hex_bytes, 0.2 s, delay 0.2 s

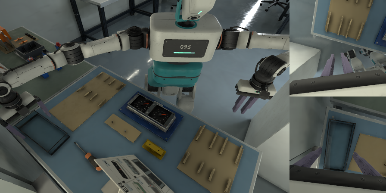R -518 670 395, 1 100 0, 52 0 86, 128. L 448 612 443, 0 100 0, -98 0 21, 26. Base. Camera 748, 0 76 65, 100 -1 0

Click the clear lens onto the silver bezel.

7DF8078A680D812820000800800800800800800CC8800800800
